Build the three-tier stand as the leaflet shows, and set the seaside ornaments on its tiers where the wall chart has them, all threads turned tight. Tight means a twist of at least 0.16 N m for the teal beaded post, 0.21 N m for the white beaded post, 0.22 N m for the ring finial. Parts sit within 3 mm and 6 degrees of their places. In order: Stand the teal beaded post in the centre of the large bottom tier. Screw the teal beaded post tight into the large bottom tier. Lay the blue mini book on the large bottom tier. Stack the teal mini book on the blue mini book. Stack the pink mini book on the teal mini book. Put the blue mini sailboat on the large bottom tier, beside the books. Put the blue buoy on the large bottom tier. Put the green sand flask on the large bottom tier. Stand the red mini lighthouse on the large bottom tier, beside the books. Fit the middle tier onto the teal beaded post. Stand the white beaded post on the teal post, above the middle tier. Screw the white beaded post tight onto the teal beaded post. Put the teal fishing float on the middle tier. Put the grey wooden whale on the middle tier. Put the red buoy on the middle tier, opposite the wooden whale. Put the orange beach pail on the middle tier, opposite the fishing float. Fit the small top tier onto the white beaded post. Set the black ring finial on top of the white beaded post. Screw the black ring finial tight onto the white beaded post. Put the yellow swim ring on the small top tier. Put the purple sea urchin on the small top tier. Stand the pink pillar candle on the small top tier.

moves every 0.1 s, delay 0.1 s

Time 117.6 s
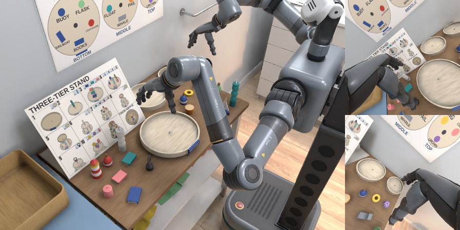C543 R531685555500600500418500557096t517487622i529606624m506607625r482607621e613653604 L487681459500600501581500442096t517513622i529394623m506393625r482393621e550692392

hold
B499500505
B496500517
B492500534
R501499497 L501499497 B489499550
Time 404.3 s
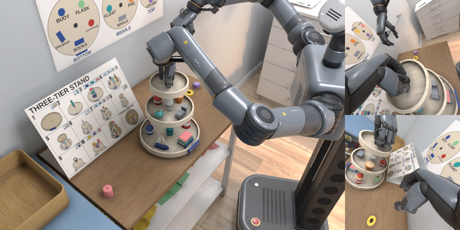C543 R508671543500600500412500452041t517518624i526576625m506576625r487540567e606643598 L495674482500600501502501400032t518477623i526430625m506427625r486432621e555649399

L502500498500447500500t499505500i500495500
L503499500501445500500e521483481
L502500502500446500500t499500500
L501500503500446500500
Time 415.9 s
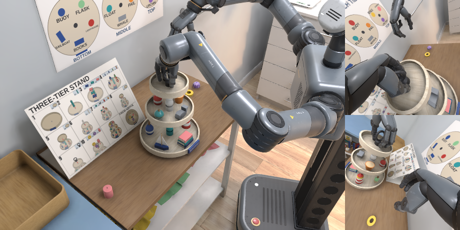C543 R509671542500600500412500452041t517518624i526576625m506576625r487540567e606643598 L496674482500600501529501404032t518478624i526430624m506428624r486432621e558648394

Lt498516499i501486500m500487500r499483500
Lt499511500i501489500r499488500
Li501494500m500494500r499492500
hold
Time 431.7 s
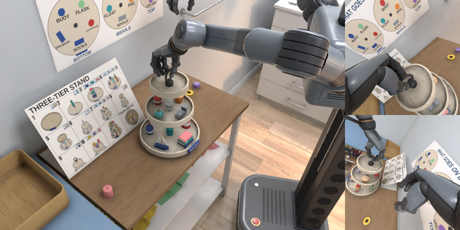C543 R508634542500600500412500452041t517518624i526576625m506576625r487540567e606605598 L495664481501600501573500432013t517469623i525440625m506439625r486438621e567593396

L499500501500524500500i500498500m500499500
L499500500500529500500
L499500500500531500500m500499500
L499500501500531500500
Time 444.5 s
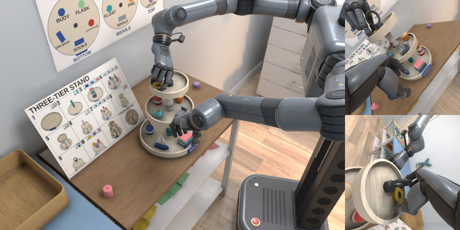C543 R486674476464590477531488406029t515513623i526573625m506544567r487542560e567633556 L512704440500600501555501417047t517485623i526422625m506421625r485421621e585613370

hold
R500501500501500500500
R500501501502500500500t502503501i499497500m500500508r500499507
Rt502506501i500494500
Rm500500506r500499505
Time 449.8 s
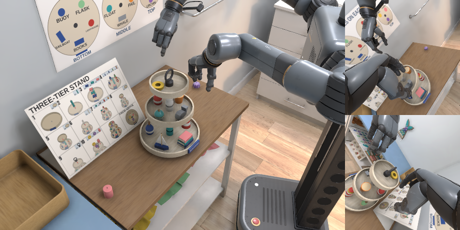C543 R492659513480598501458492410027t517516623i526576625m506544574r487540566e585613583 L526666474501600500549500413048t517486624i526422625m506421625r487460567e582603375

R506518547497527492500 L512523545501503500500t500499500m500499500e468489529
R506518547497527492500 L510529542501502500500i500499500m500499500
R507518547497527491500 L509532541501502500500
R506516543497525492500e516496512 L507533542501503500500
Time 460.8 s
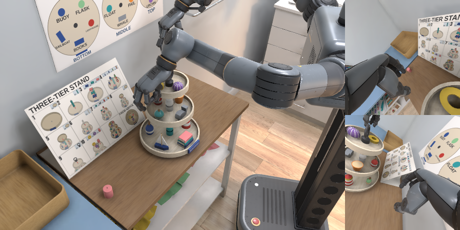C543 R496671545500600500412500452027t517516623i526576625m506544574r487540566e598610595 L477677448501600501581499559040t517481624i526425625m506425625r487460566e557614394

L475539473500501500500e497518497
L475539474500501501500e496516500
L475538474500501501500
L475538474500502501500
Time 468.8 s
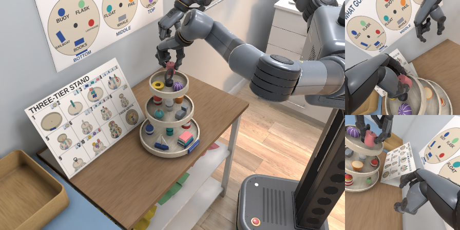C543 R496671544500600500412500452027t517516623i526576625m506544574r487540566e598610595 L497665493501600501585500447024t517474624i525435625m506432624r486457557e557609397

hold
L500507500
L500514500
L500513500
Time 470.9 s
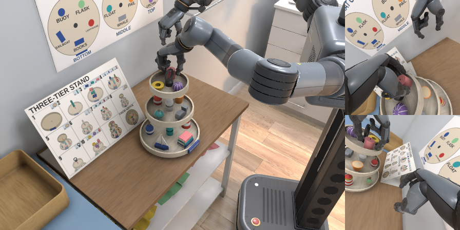C543 R496671544500600500412500452027t517516623i526576625m506544574r487540566e598610595 L497666493501600501585500447037t516480624i526427625m506426625r487460566e556610397

L501470489500501500500t501507500i501493500m500493500
L501471477500502500500t500511500i501489500m500489500
L501474464500503500500
L501480455500505500500
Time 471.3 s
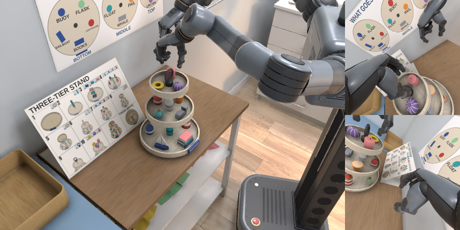C543 R496671545500600500412500452027t517516623i526576625m506544574r487540566e598610595 L498656484500600501583500444056t517489624i527417625m506417625r487460566e563607390

L500489450500506500500
L500498449499505499500
L500504449499505499500
L501507449500506499500e530502477
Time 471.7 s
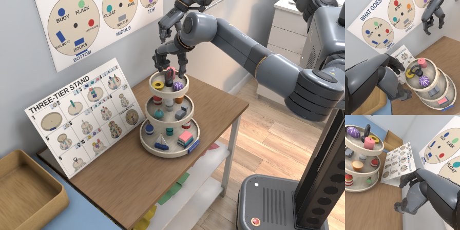C543 R496671544500600500412500452027t517516623i526576625m506544574r487540566e598610595 L498653462500600501578500438059t516491624i527416625m506415625r487460566e575609377

L501508449500506500500
L501508449499505500500
L501509449499505500500
L500508451500505500500
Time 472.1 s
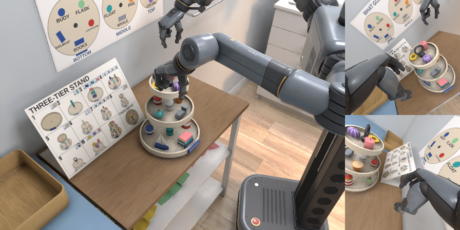C543 R496671544500600500412500452027t517516623i526576625m506544574r487540566e598610595 L498657439500600501573501431059t516491624i527416625m506415625r487460566e588610369

L500507457500504499500
L500505467499503499500
L500503482499502500500
hold
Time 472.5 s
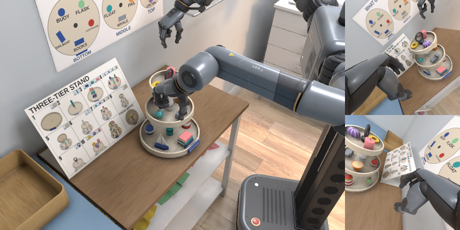C543 R496671544500600500412500452027t517516623i526576625m506544574r487540566e598610595 L498660425500600501569501428059t516491624i527416625m506415625r487460566e594611367

L500500500
hold
hold
hold
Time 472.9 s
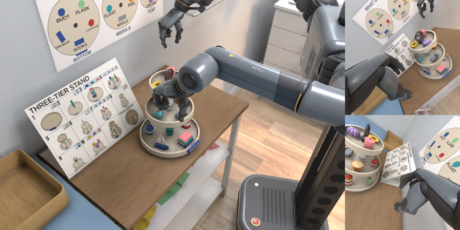C543 R496671545500600500412500452027t517516623i526576625m506544574r487540566e598610595 L498660425500600501569501428059t516491624i527416625m506415625r487460566e594611367

hold
hold
hold
hold
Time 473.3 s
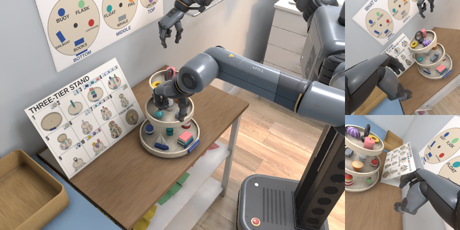C543 R496671545500600500412500452027t517516623i526576625m506544574r487540566e598610595 L498659425500600501569501428059t516491624i527416625m506415625r487460566e594611367

hold
hold
hold
hold
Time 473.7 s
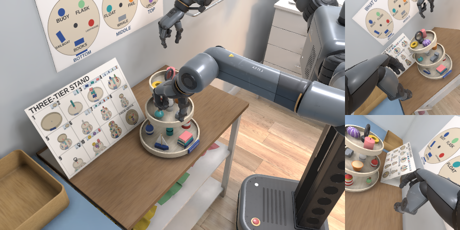C543 R496671545500600500412500452027t517516623i526576625m506544574r487540566e598610595 L498659425500600501569501428059t516491624i527416625m506415625r487460566e594611367

done
